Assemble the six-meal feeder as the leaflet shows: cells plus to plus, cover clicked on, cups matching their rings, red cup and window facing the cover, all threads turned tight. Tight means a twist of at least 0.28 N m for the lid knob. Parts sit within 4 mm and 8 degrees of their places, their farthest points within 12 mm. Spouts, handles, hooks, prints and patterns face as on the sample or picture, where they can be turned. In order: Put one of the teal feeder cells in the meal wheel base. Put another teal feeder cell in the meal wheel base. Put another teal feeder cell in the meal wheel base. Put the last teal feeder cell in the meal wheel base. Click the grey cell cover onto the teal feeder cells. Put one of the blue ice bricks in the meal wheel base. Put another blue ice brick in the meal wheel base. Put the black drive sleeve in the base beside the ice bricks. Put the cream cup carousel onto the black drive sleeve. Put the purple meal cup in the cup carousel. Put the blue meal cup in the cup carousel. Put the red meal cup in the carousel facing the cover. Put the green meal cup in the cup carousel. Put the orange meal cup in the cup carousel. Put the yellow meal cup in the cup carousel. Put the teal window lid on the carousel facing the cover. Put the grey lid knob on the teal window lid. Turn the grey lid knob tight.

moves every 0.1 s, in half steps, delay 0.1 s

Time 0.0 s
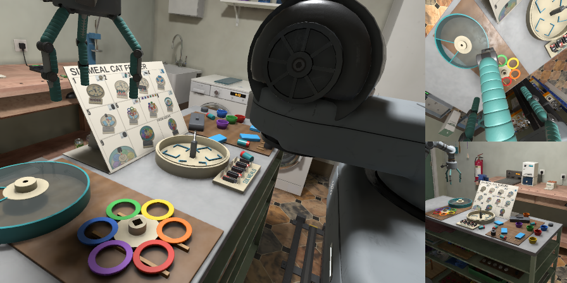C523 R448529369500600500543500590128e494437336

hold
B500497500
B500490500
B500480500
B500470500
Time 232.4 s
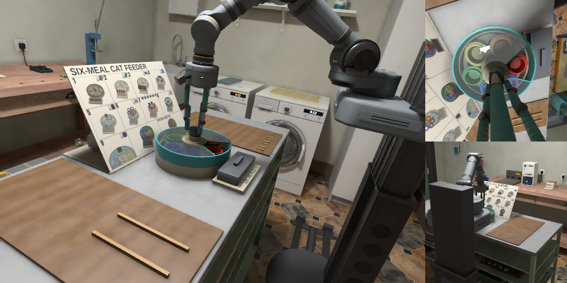C523 R495567448500600500600500492040e544459447

R500500500499608502500
R500500500500608500500e509512489
R500500500500608500500
R500500500499606502500
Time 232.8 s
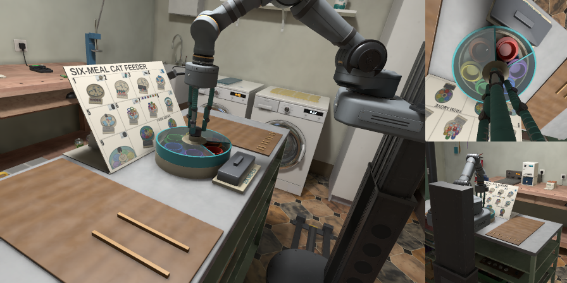C523 R495567448500600500562500422040e545461445

R500500500500608500500
R500500500500600500500
R500500500500562500500
R500500500500522500500
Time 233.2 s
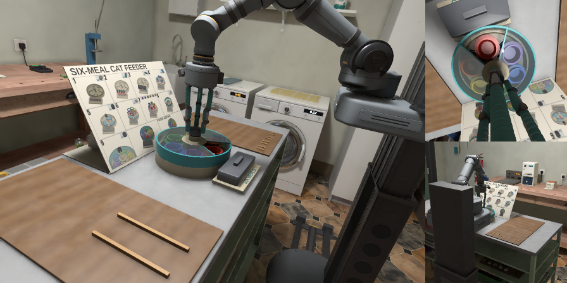C523 R495567448500600500492500400040e546463444

hold
hold
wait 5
R500502500500500500510
R500502500500500500507
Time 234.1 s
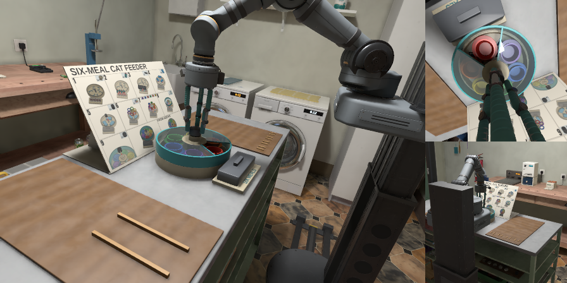C523 R495567448500600500488500401040e546463444

hold
R500500500
R500500500502476501500
R500500500502432501500
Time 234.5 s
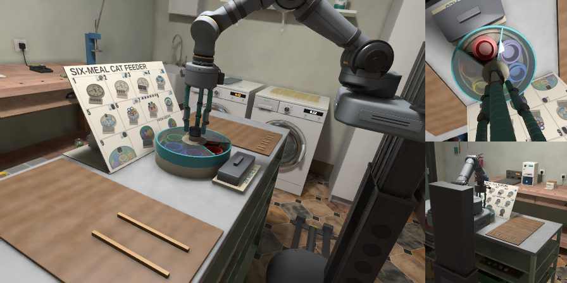C523 R495568448500600500490500400047e546464444

R500498500500402500500
R500498500500394500500
R500500500500392500500
R500500500500392500500
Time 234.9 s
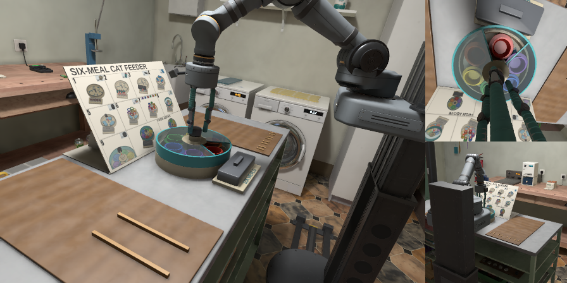C523 R495567448500600500559500419047e545461444

R500500500500392500500
R500500500500392500500
R500500500500394500500
R500500500500392500500
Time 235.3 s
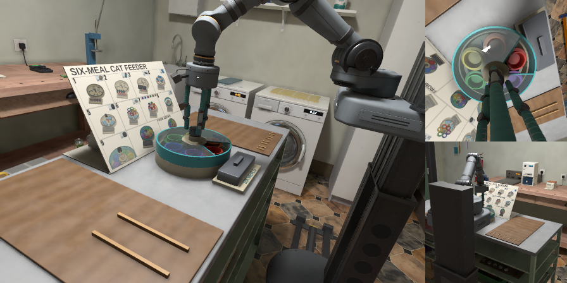C523 R495567448500600500599500488047e544460446

R500500500500392500500
R499500502500392500500
R500500500501392498500
R500500500501394498500
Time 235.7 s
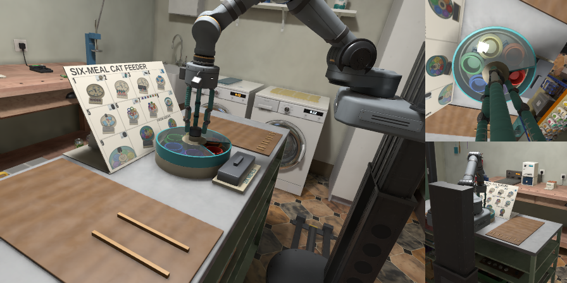C523 R495567448500600500576500565047e543458448

R500500500500392500500e498500503
R500500500498392499500
R501500498500394500500
R499500502500392500500
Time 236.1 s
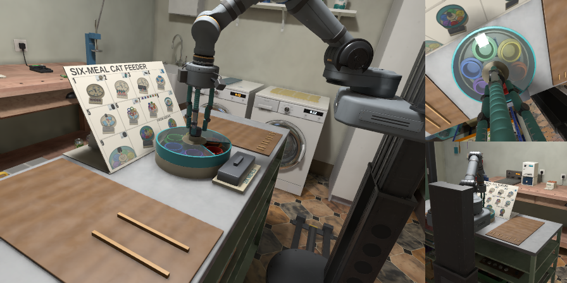C523 R495567447500600500505500600047e542458449

R501500503500392500500
R500500500500392500500
R501500498500392500500
R500500500500394500500
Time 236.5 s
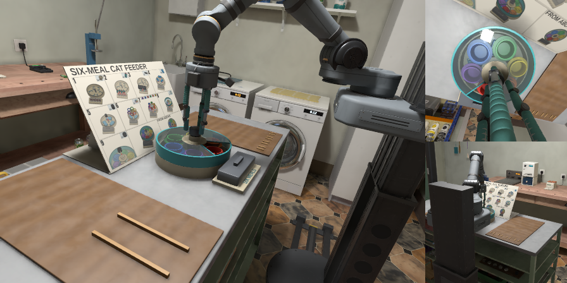C523 R495567447500600500429500571047e542457451

R500500500500394500500
R500500500501392498500
R500500500500392500500
R500500500500392500500
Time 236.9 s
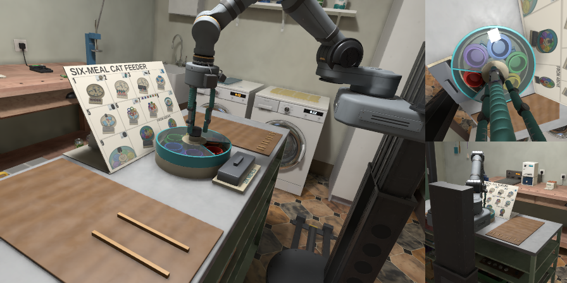C523 R495567447500600500400500497047e541457453

R500500500500392500500
R500500500500392500500
R500500500500418500500
R500500500500462500500
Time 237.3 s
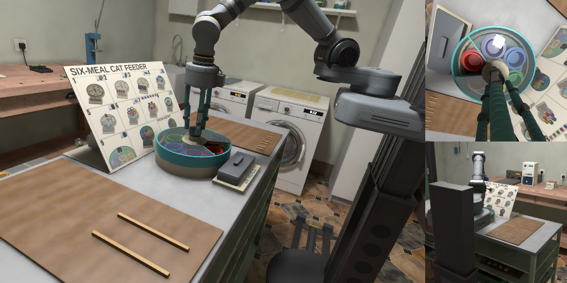C523 R495567448500600500433500426047e541457455

R500500500500490500500
hold
hold
R498502499500502500491
R498502499500508500500
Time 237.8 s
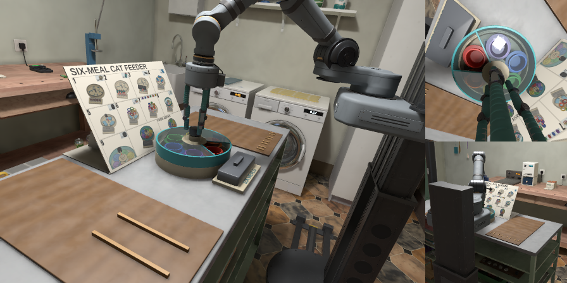C523 R495567447500600500440500420047e541457455

R500502500500546500500
R500500500500586500500
R500500500500604500496
R500500500500608500500e502496485
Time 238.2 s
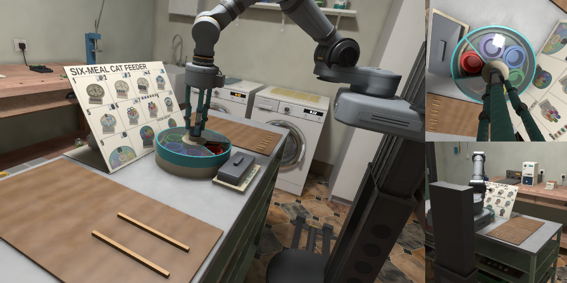C523 R495568448500600500417500444040e541457455

R500500500500608500500
R500500500500608500500
R500500500500608500500
R498500499500608500500
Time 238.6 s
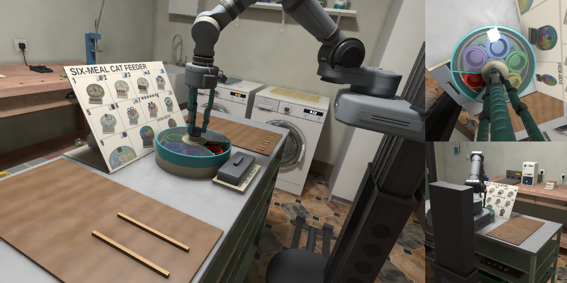C523 R495568448500600500403500523040e541457452

R498500499499608502500
R500500500499608502500
R498500499500608500500
R498500499500606500500
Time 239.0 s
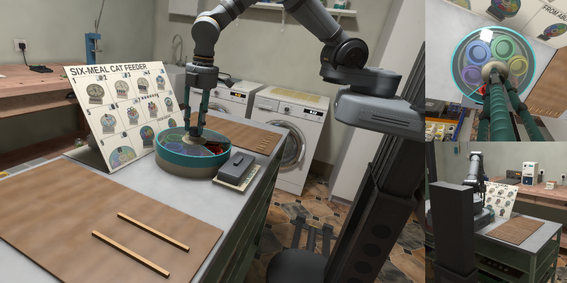C523 R495568448500600500451500587040e542457450

R498498499499608502500
R500498500499608502500
R500498500499608502500
R500498500499608502500
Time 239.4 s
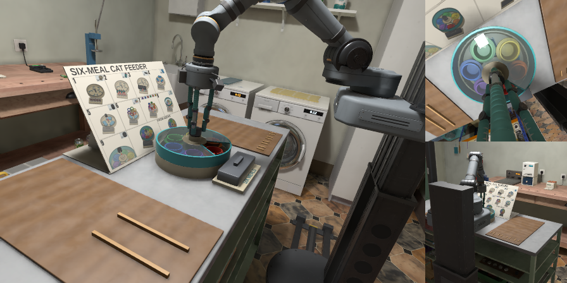C523 R495568448500600500531500595040e542458449

R498498499499608502500
R498498499499608502500
R500498500499608502500
R500498500499608502500e512508488
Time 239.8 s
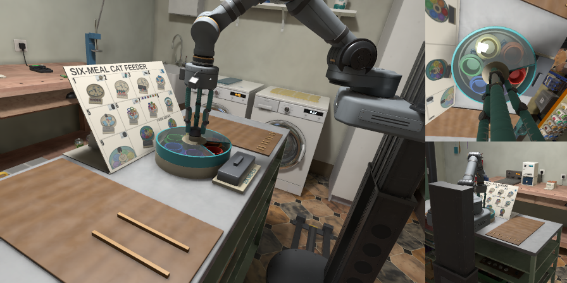C523 R495568448500600500591500543040e543459447

R500498500500608500500
R500498500500608500500
R500498500499608502500
R500498500500608500500
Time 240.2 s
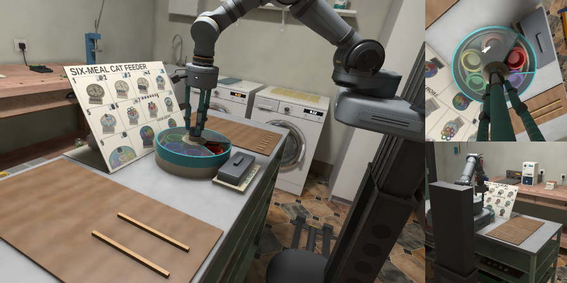C523 R495568448500600500593500463040e544461445

R500498500500608500500
R500498500500608500500
R500498500500608500500
R500498500500600500500
